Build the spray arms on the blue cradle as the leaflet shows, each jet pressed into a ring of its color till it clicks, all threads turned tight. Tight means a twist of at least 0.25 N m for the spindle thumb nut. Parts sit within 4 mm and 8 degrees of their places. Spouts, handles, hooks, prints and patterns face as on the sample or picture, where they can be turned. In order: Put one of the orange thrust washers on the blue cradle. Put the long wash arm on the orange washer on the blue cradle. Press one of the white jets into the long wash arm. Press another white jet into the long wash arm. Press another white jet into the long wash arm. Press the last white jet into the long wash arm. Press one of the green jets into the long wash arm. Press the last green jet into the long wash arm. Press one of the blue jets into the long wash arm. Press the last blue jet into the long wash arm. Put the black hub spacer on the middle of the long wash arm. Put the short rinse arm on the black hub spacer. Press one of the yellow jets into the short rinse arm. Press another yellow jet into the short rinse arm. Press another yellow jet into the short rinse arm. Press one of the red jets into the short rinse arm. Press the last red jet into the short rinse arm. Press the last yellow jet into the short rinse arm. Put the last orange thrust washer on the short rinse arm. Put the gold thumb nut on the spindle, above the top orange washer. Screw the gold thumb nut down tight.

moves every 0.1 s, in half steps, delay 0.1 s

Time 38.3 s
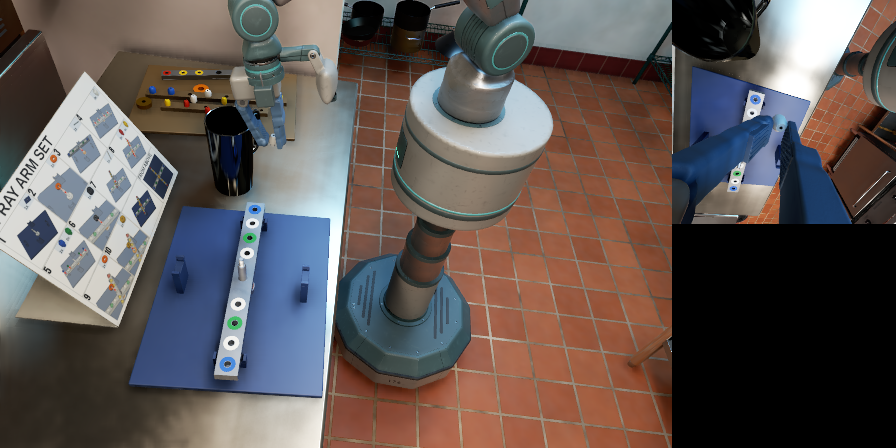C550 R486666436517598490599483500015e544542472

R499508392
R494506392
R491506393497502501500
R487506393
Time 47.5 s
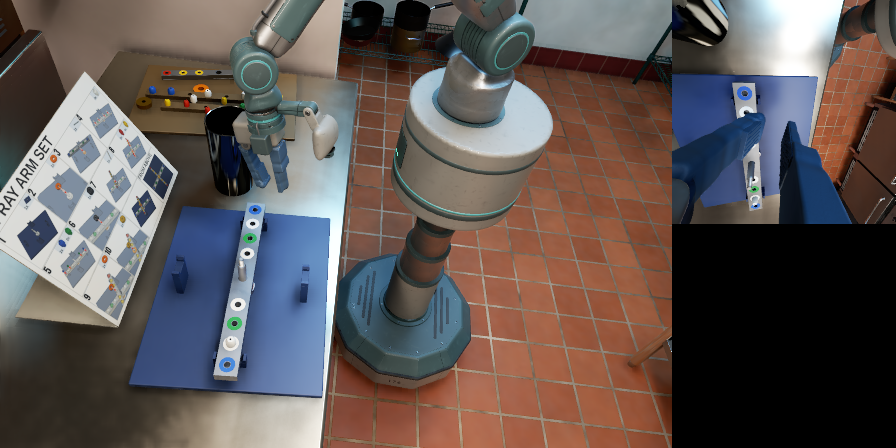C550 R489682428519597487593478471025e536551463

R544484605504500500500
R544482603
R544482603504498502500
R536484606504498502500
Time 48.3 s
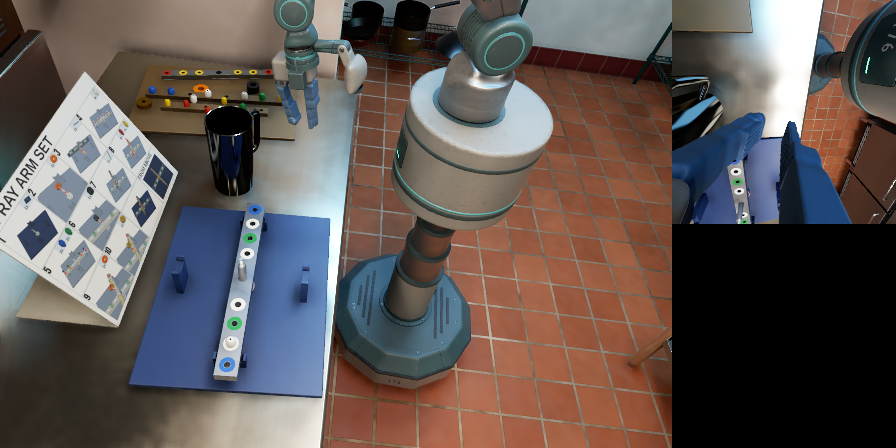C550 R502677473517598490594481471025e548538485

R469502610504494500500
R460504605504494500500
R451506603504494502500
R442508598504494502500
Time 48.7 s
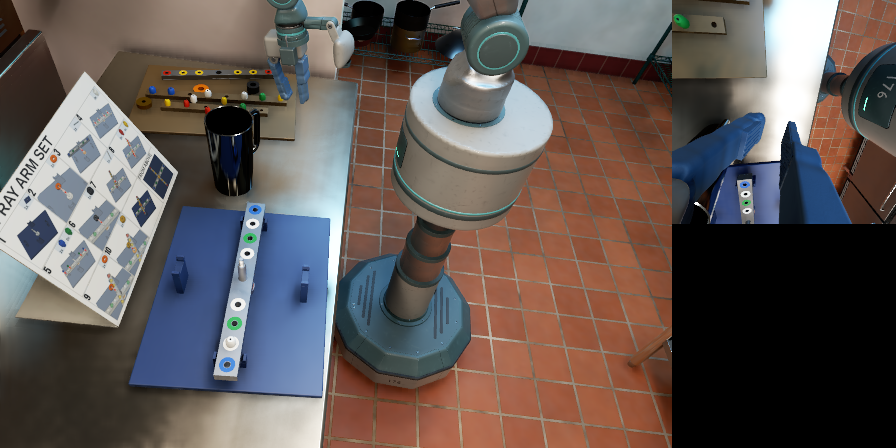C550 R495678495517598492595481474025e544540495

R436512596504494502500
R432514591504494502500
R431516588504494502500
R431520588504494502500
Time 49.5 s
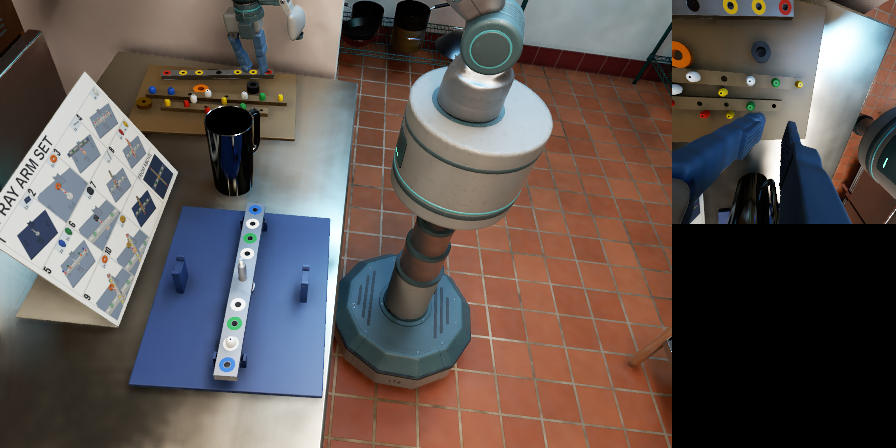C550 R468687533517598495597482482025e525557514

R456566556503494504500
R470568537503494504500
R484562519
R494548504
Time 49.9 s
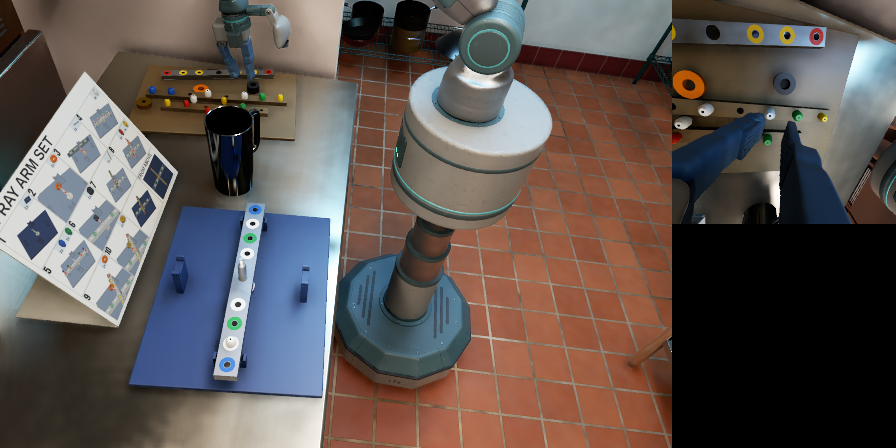C550 R459701544516599497598484486025e516571521

R498530499
R499514497
R501504498502500501500
hold
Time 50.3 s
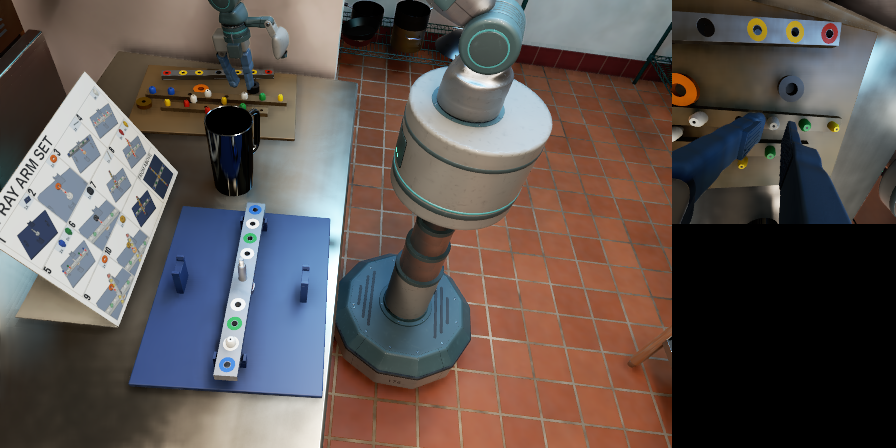C550 R459707544516599497598484486025e513576522

hold
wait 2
R502496496
R499498493
hold
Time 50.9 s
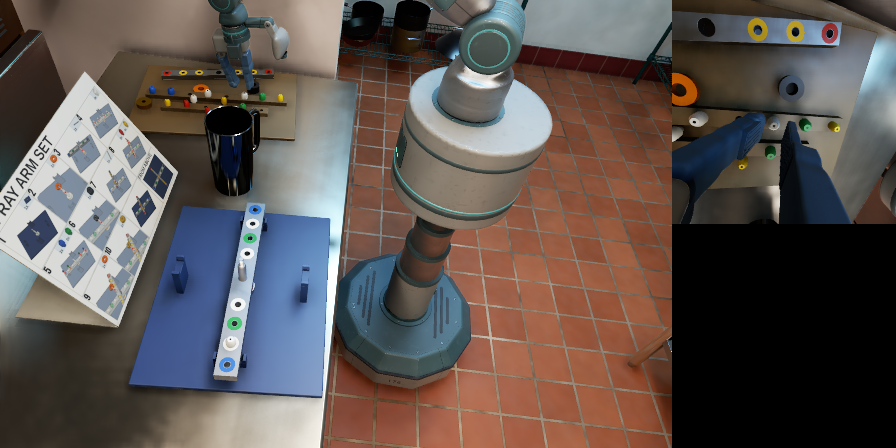C550 R459707544515599498598484486025e513576522

hold
hold
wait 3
R504510497
R505522498
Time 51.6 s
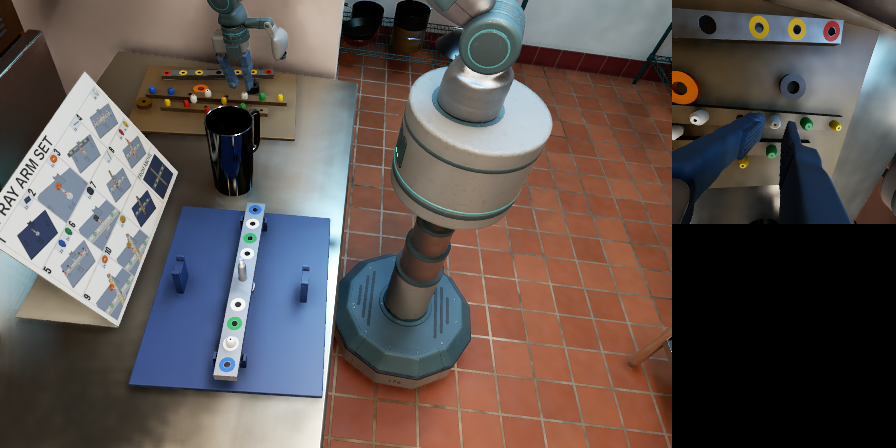C550 R458707543515599498598485486025e513576522

R505530498
R504528497
R501522498
R498512499
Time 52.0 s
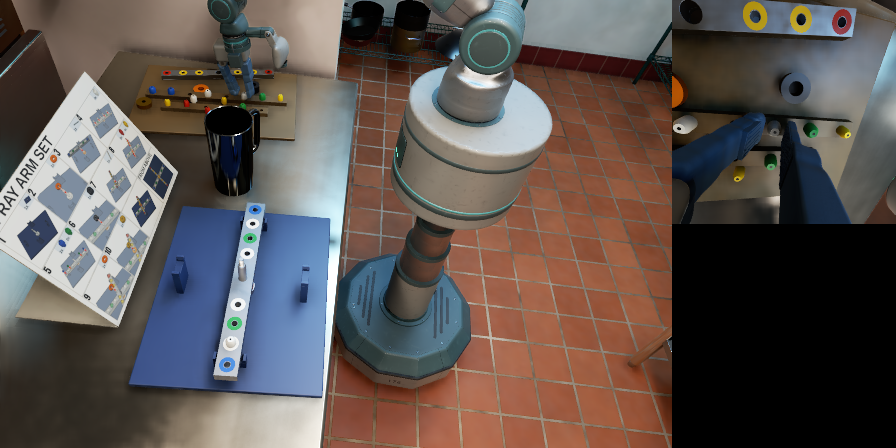C550 R459714543516599498598484486025e511580522

R498506499
R501500498
hold
R503496499500500500488
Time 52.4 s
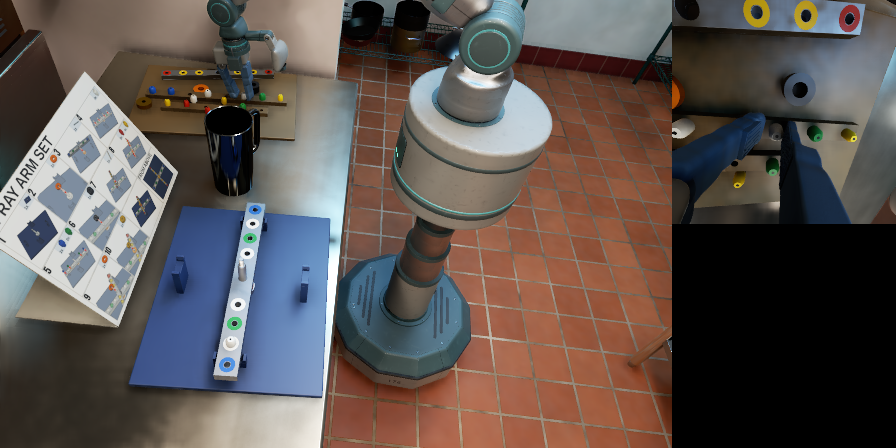C550 R458715543515599498598484486025e510581522

hold
hold
hold
R501498498500500500495
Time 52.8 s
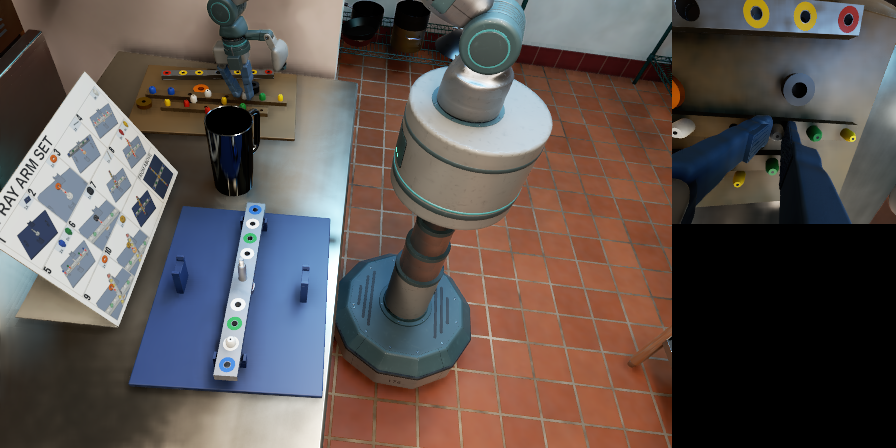C550 R459715543516599498598484486016e510581523

hold
hold
hold
R504478497
R504454497
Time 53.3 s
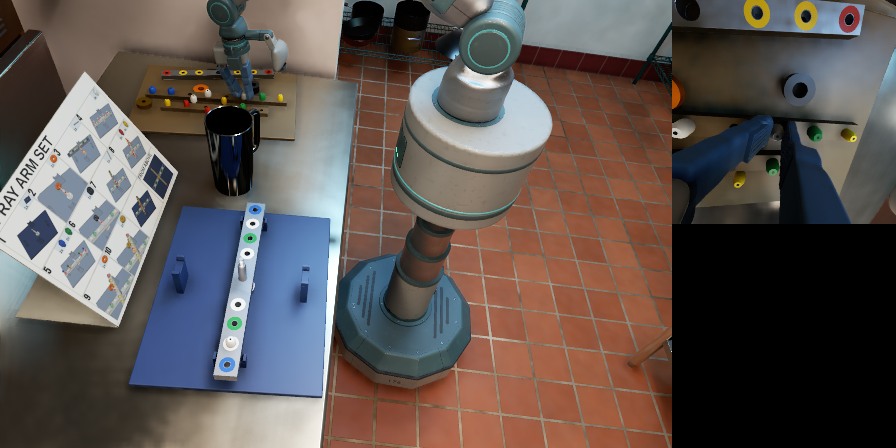C550 R458715543516599497598484486016e510582523

R503424495
R506406492
R508394484
R513392475
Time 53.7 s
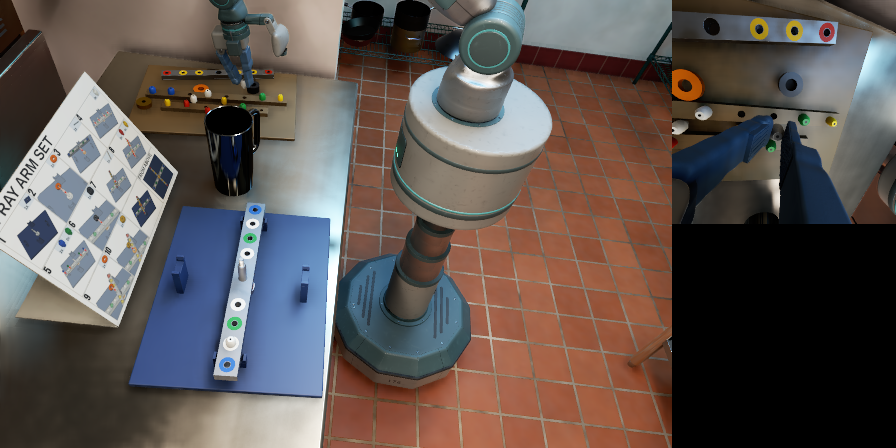C550 R459701543515599498598485486016e515572520

R519396462501498498500
R525402450
R532418431
R539434419
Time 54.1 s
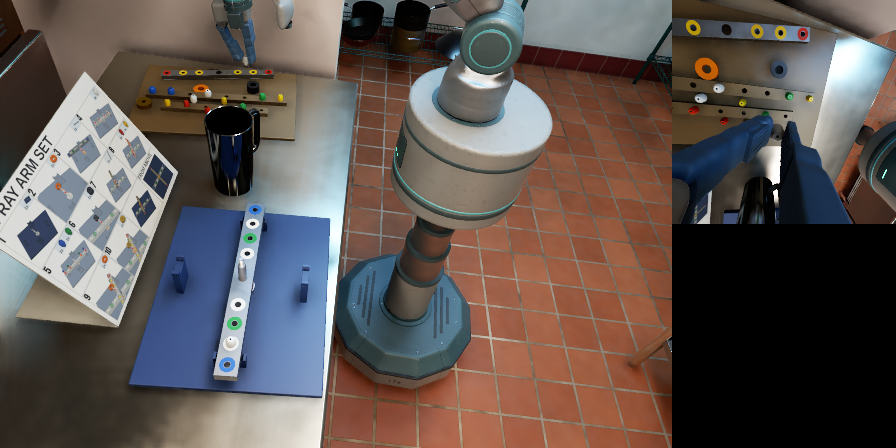C550 R462682537515599498598485486016e525558514

R544456408
R548472401498498499500
R549488397
R549494399
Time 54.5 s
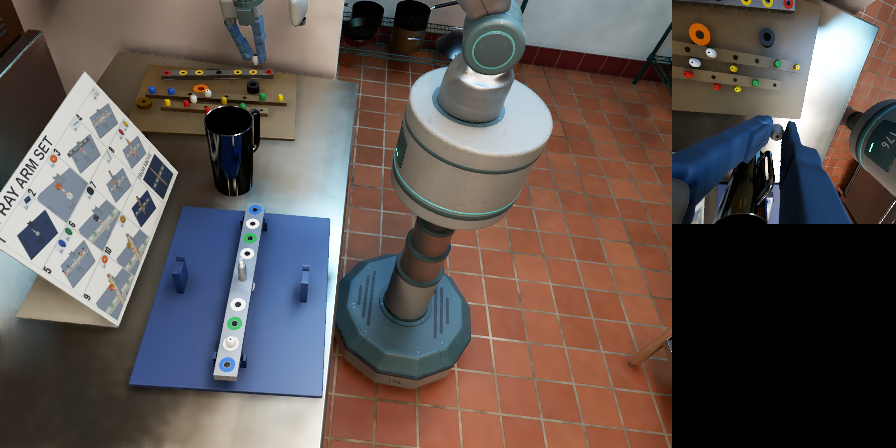C550 R471670517515599499598485487016e535547504

R547498398
R545496397
R544496395
R540494395
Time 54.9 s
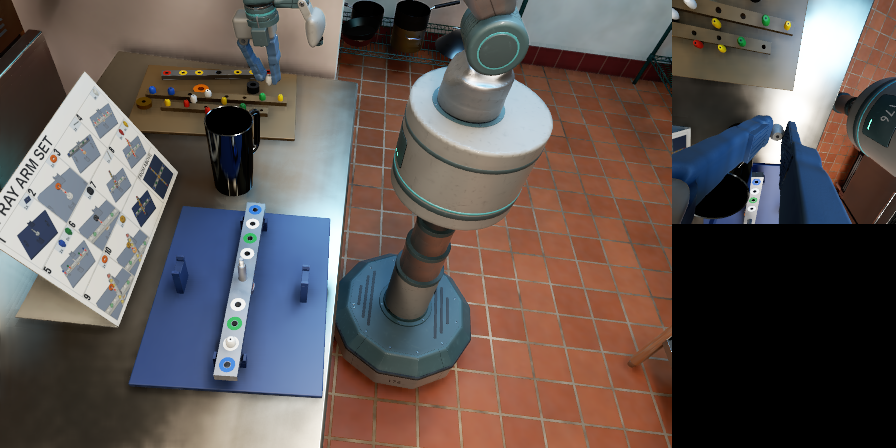C550 R481669495516599499598484487016e541542494

R538494394497496501500
R535492395497494501500
R533490394498492499500
R527488393498492499500
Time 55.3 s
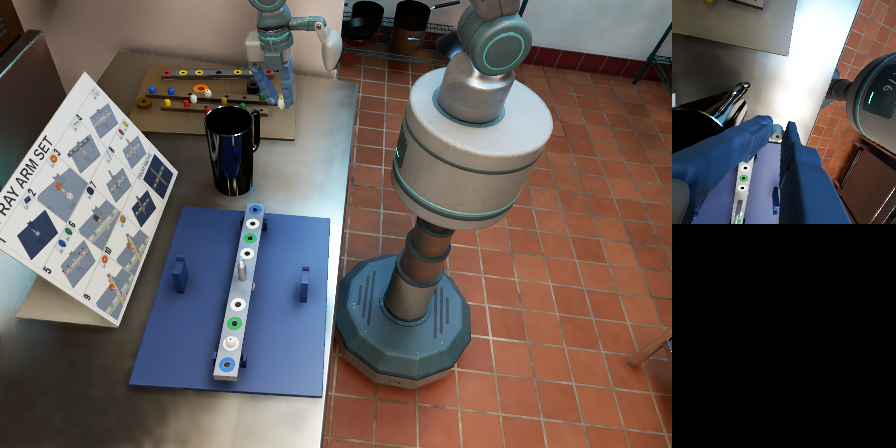C550 R488668476515599499598485489016e547539484

R521490392497492501500
R515490391497494501500
R507490389498494499500
R498490389498494499500
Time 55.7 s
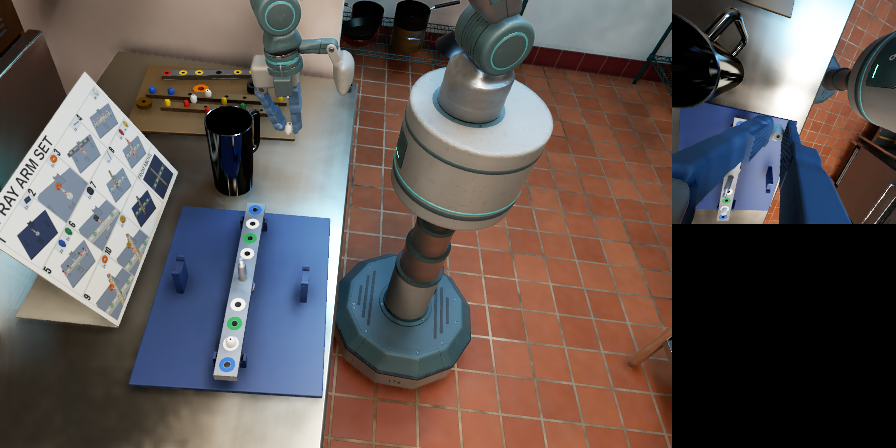C550 R493667453515599500599485495015e550539475

R489492389
R483492391
R479492391
R473494393
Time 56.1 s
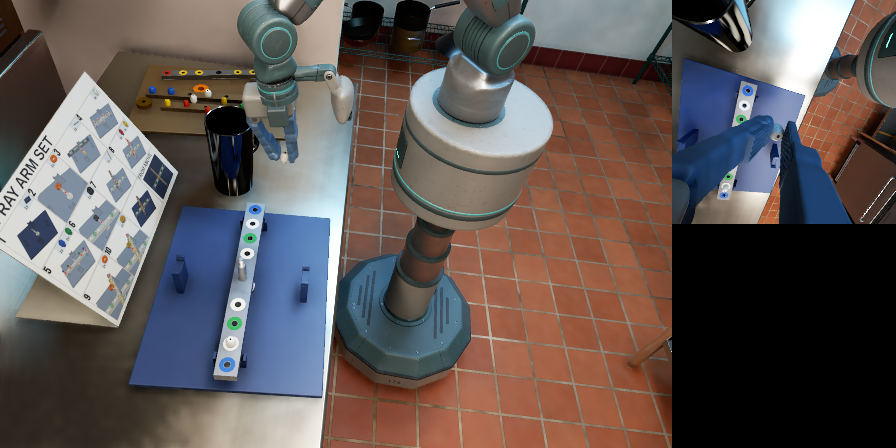C550 R492665427516599501599484498015e547543464

R468496394
R465498395
R465504397
R464514399
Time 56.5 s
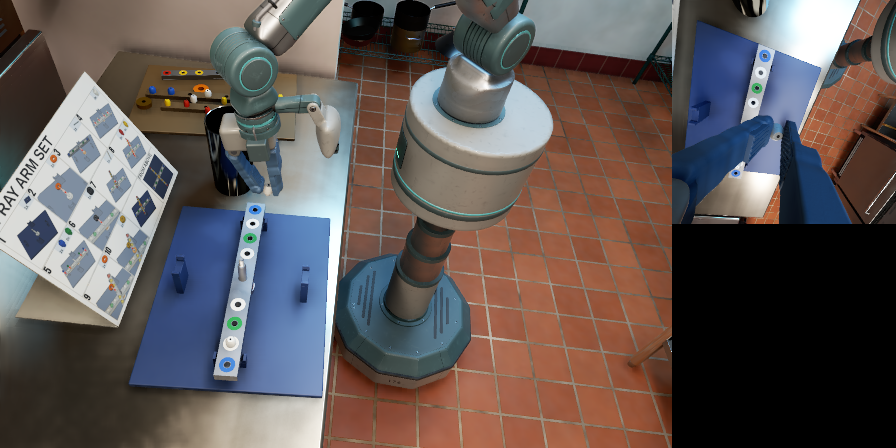C550 R485664404516599500599484498015e541552452

R465534404
R470552413
R475574429496502503500
R479586444
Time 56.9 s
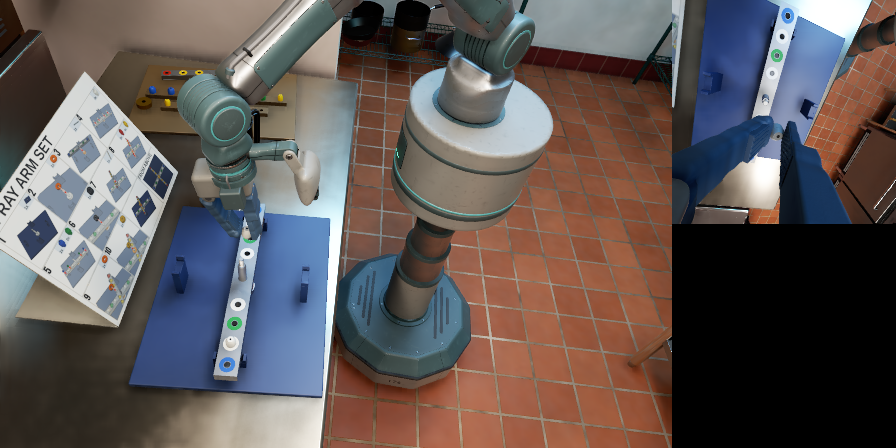C550 R478671383516599500599484498015e534567439

R487596464
R491596478
R496584489
R499568497
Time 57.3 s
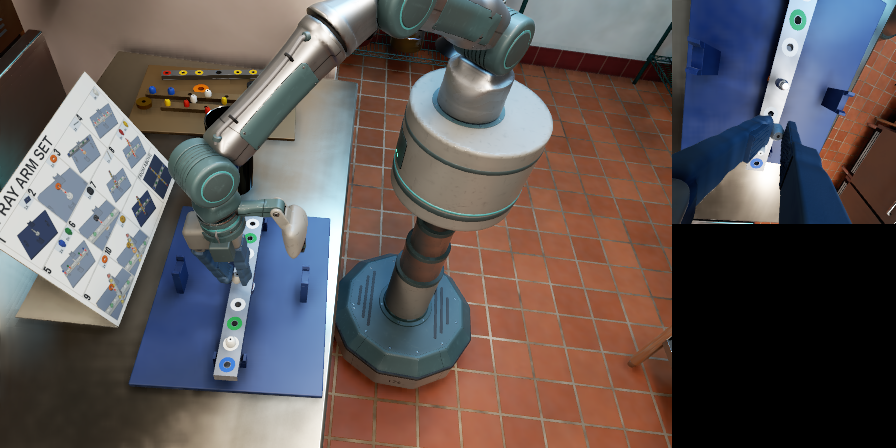C550 R475691374516599499599484497015e528583431

R502546501
R501530503
R501512503
hold
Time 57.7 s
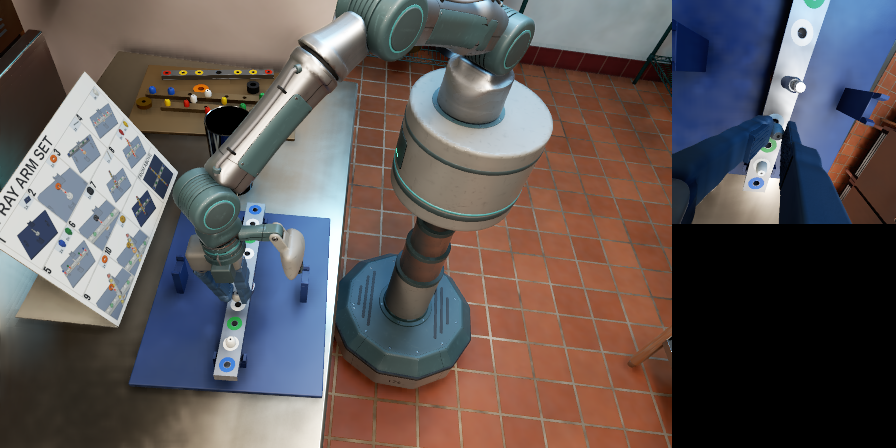C550 R474702373515599499599485497015e526590429

hold
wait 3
R504498504
hold
R503496504
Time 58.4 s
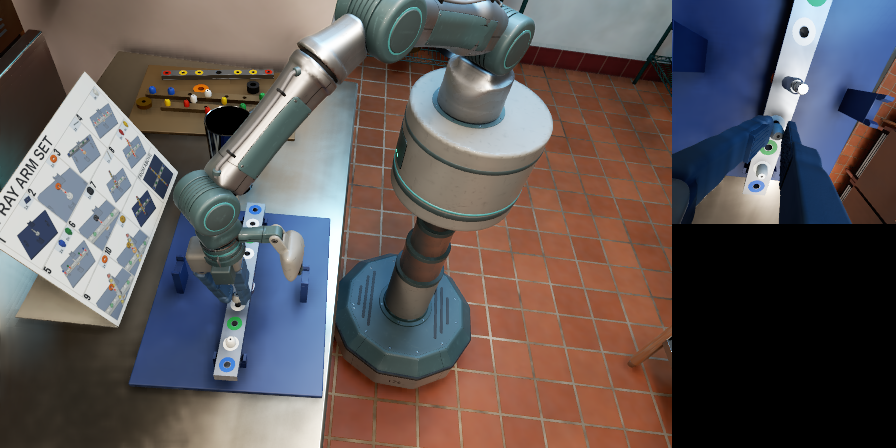C550 R474703373515599499599485497015e526590429

hold
R503496504
hold
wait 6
R503500499499500488500
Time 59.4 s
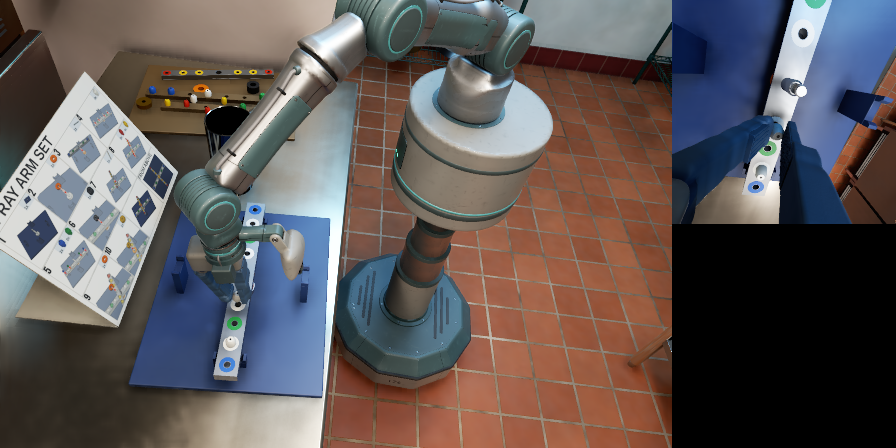C550 R474703373515599499599485497015e526590429

R504504496497500479500
R501508498497500483500
R503508499
R506506501
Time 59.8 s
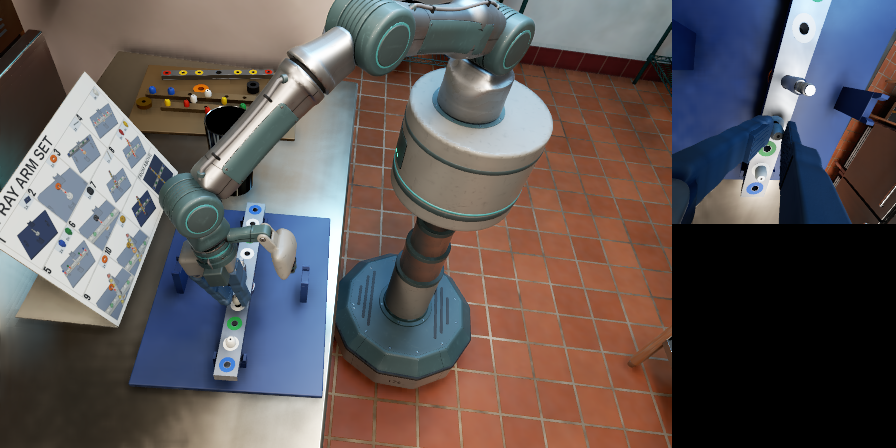C550 R474704373524597498597476497015e522597429

R505504503500500500500
R503502504
hold
hold
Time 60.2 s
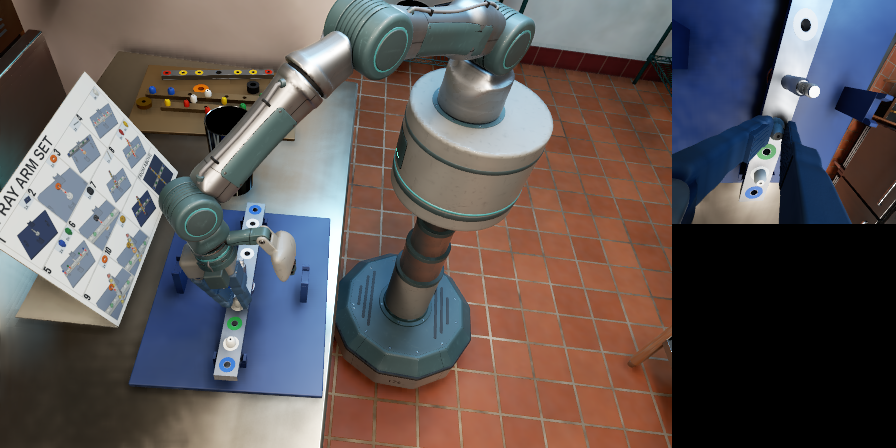C550 R474706373526597498597474497015e522598429

hold
R502502501500500500490
R502508501
R504508502
R504502502499500502500
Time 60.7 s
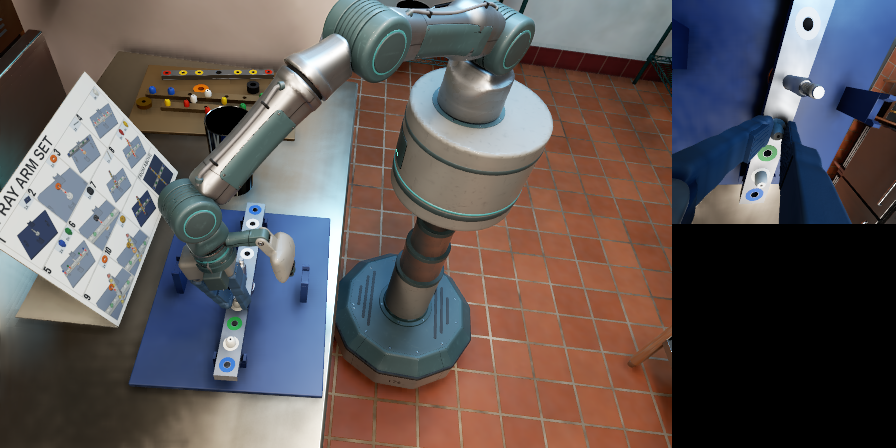C550 R474707373526597498597474497015e522599429

R505508503
R505516503
R505522503
R507528504
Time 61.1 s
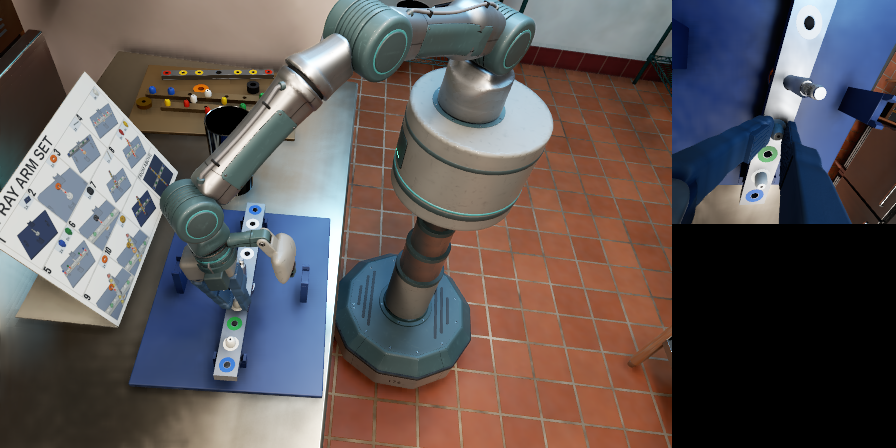C550 R474707373525597497597475497015e522599428

R508528502
R506526501
R505514503
R504502502
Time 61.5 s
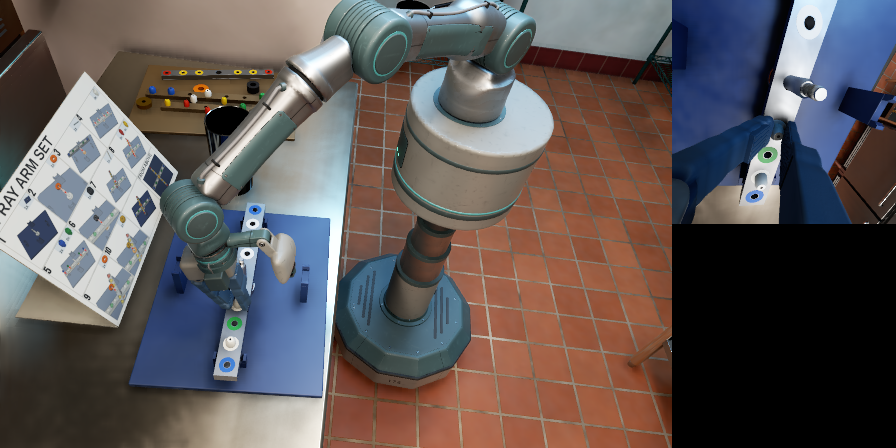C550 R474707373525597497597475497015e521600428

R504496502
R504492502
hold
hold
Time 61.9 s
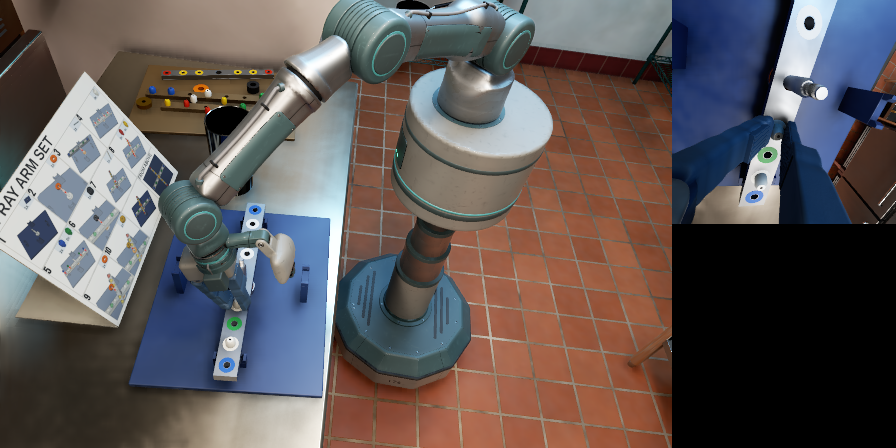C550 R474707372526597498597474497015e522599429

hold
hold
hold
hold
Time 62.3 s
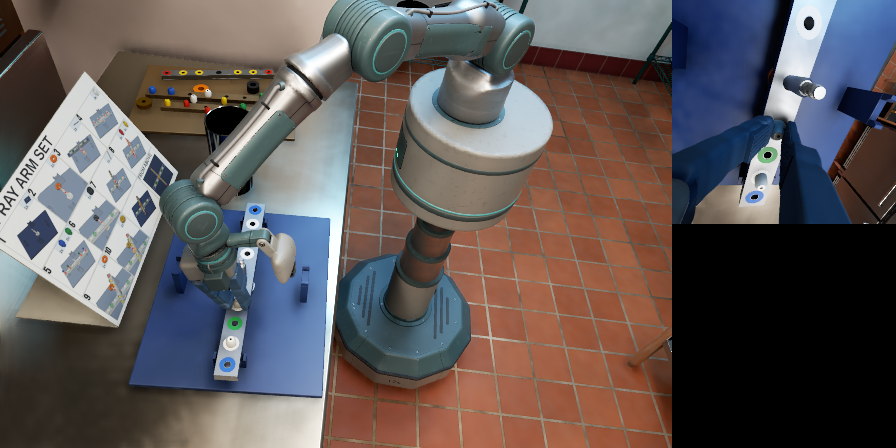C550 R474707373525597498597474497015e522598429

R501496503
R503498504500500500510
hold
R504496502
hold
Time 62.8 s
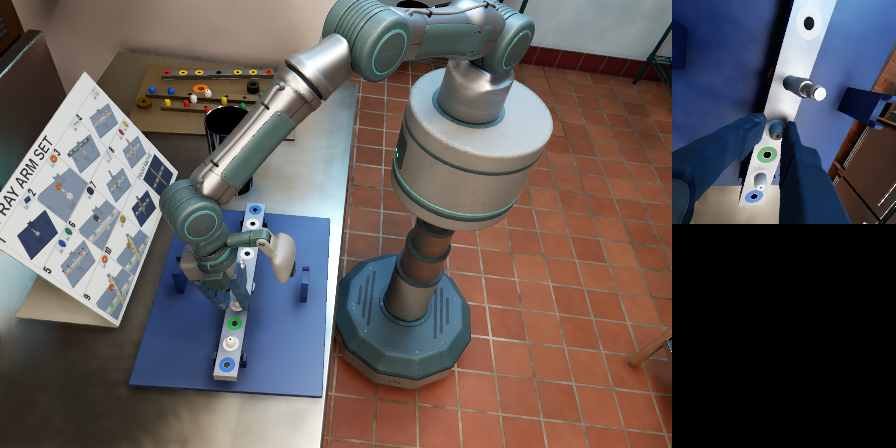C550 R474707373526597498597474497024e522599429

R502496501
R502480501
R500458504
R496434516
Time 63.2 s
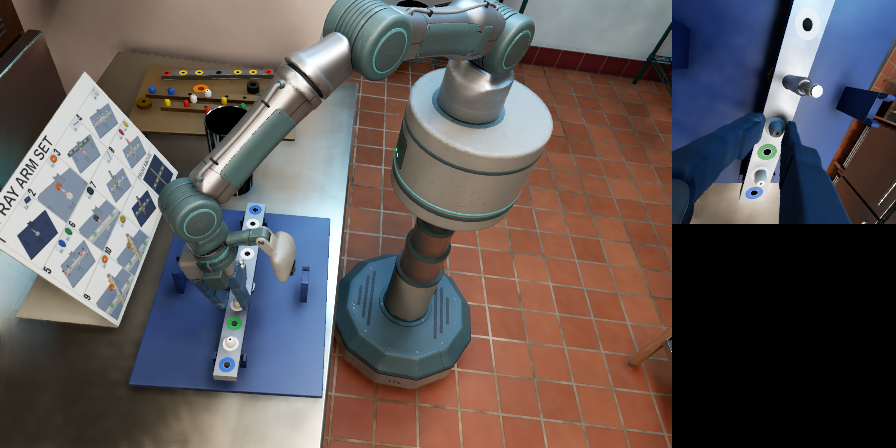C550 R474705372526597498597474497025e522598429

R487420529501502503500
R473424554
R461438572502504501500
R454456587500504500500
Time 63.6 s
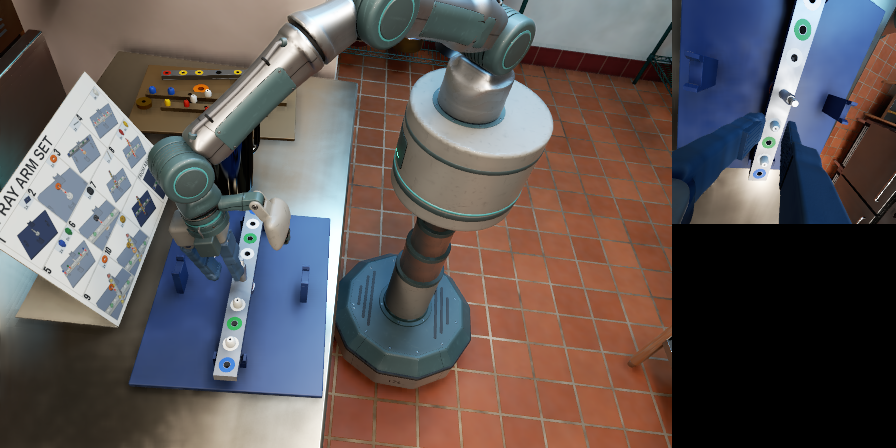C550 R470690380524597498597476496025e523588434

R451466592502504501500
R451476594
R451482594501502503500
R450486596501502503500
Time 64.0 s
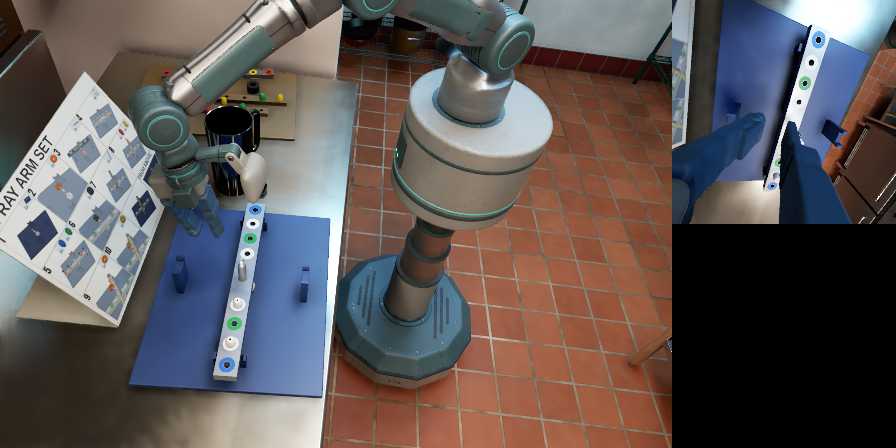C550 R459684399524597498597476494025e519582444

R450486596501504503500
R450490596
R451492596502502501500
R455496598502502501500
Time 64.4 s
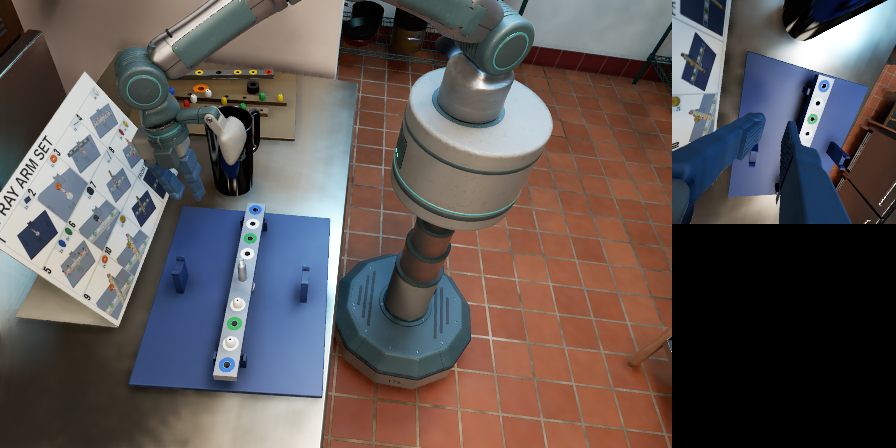C550 R449682417522597497597477492025e514580455

R455498598501504503500
R457500599501506503500
R459502600501506503500
R459506600501508503500
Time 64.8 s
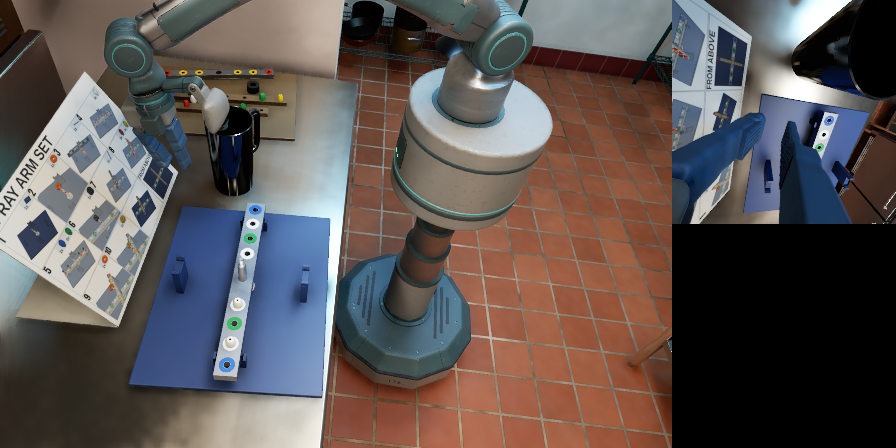C550 R437682440522598497597478488025e509582465

R460506601503508504500
R468510603504508502500
R475508604501508503500
R482508607501506503500
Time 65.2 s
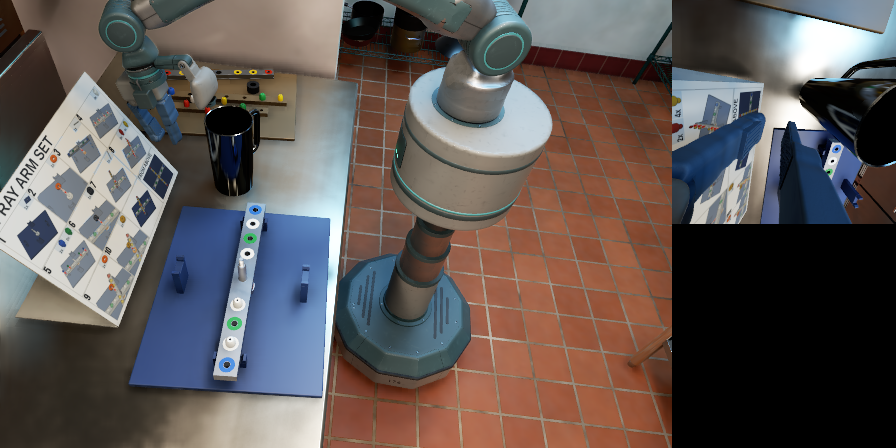C550 R429684461520598496596480482025e504586476

R488504608501506503500
R495504607
R500502607501504503500
R506502608501504503500
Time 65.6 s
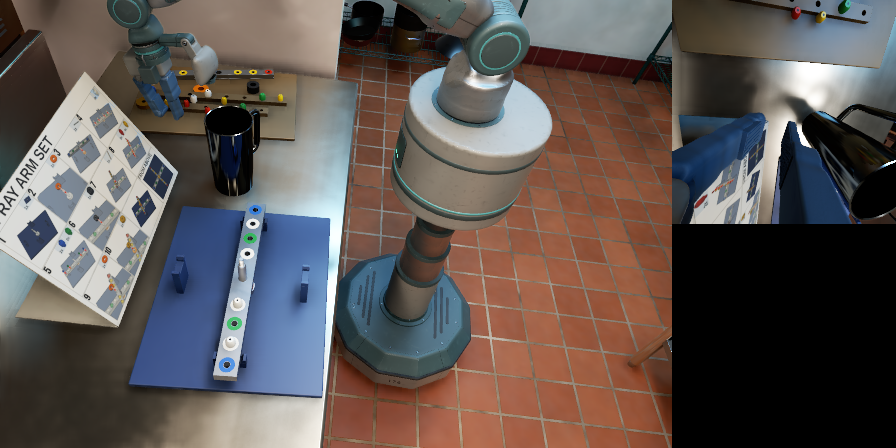C550 R426686484519598495596481479025e503586488

R510500610502504501500
R514498610502504501500
R518500607502504501500
R520502606501504503500
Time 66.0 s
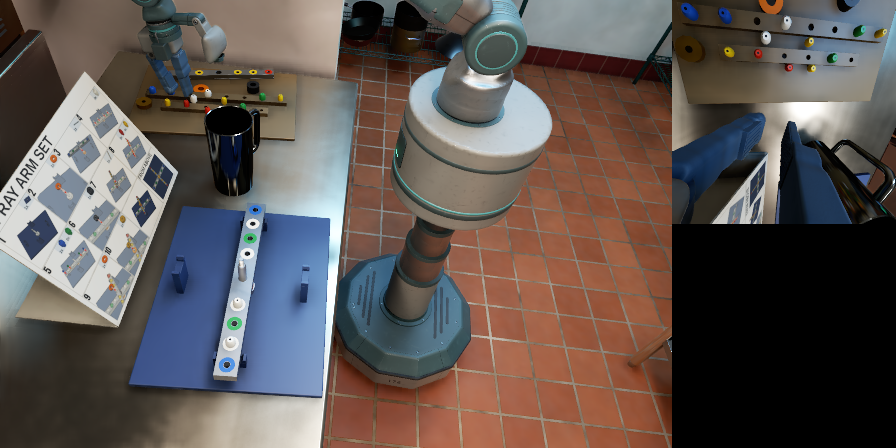C550 R428687507518598495595482476025e503585500

R518506606501504503500
R519514604502506501500
R519526599502506501500
R519542588501504503500
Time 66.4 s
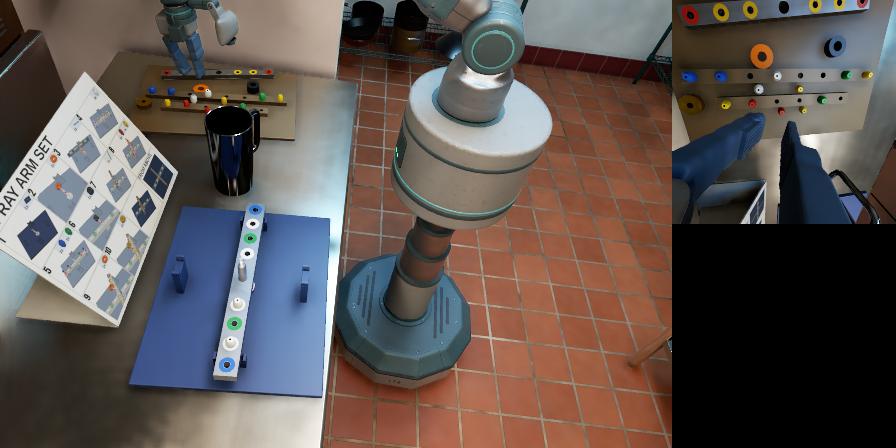C550 R431690529516599495594483472025e505585511

R516554571503504504500
R512560544502504501500
R505556521
R502544505
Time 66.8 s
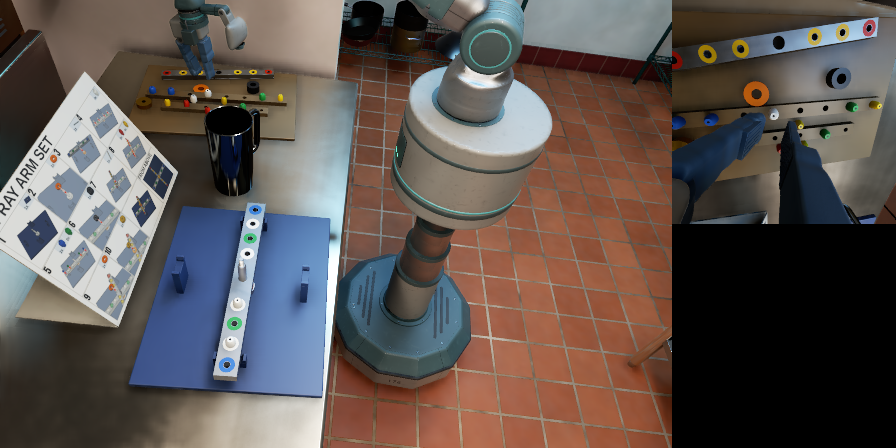C550 R433701542515599494594484469025e504591520

R503528499502500501500
R504510497
hold
hold
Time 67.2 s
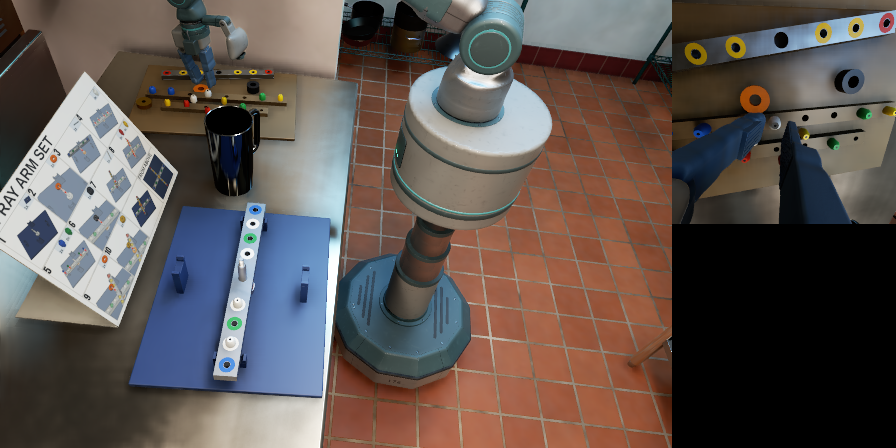C550 R433707543515599495594484469025e503596521

hold
hold
R502498496
R503498495
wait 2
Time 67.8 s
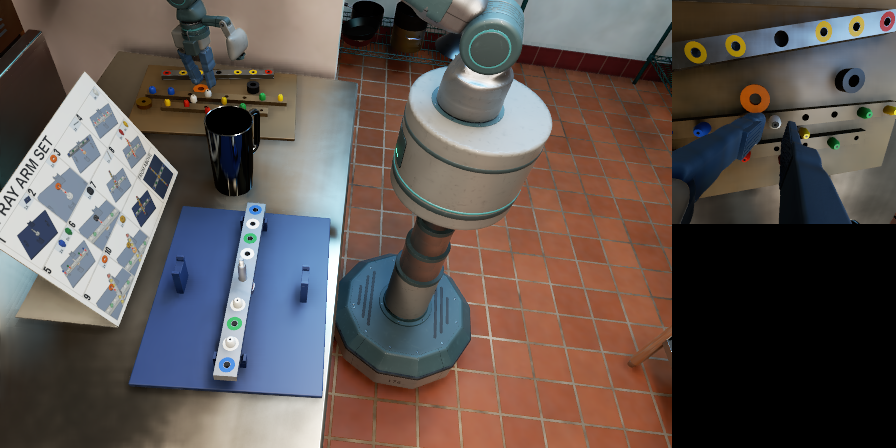C550 R433707542515599495594484469025e503596521

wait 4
R504510497
R504524496
R504530496
R502526496
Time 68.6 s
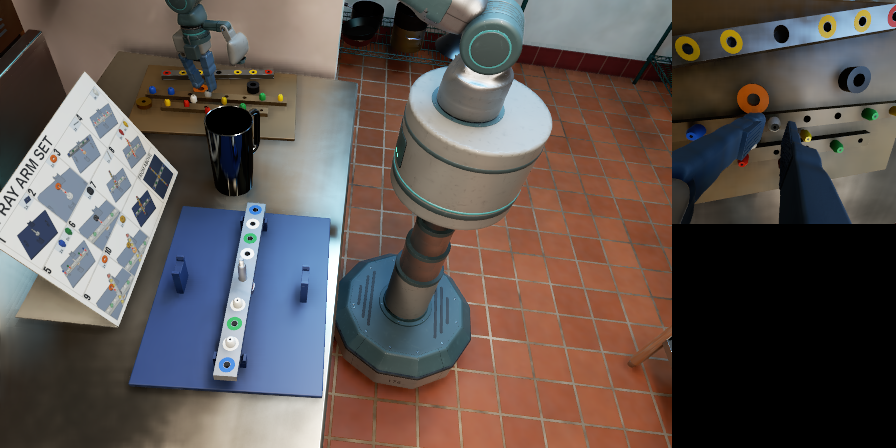C550 R434711542515599495594484469025e503597521

R501522498
R500516500
hold
hold
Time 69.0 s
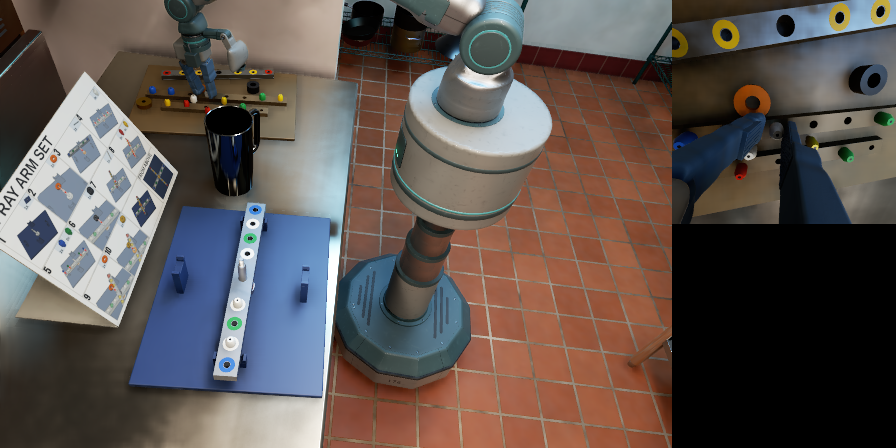C550 R433715542515599495594484469025e501601521

R503498499500502500488
hold
hold
R502496496502498501494
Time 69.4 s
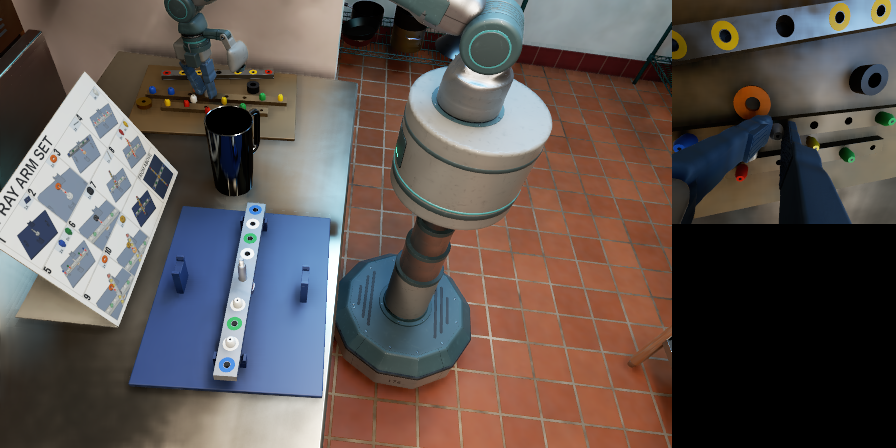C550 R433715542515599495593484468016e501601521

hold
R503496499500500500500
hold
R503498499
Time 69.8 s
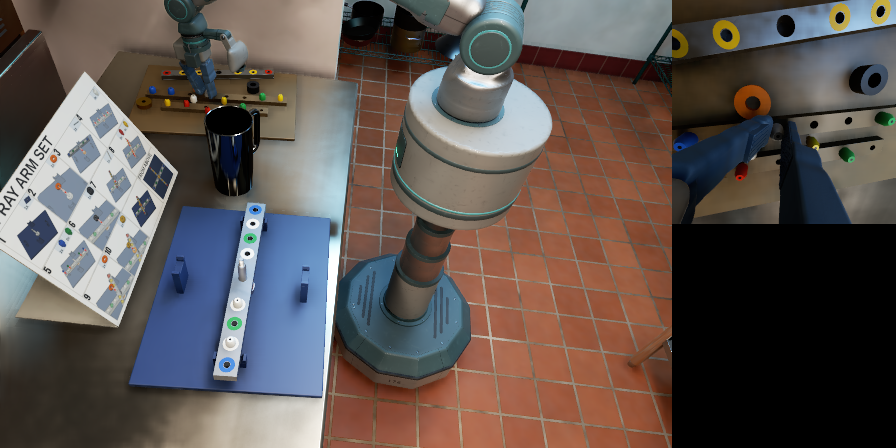C550 R433715542515599495594484469016e501601521

hold
R502494496
R501476498
R503456495
R503438472
